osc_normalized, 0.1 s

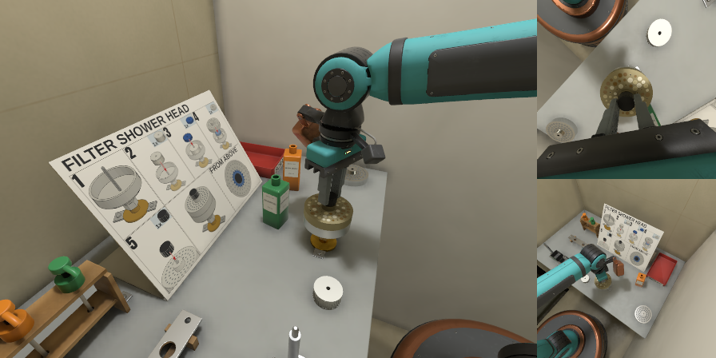R 528 -19 135, 0 0 -100, 39 92 0, 26. Camera 430 411 458, 40 -73 -56, -88 -48 -1

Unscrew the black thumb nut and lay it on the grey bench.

[0.001, 0.002, 0.000, 0.011, -0.007, 0.334, 1.00]
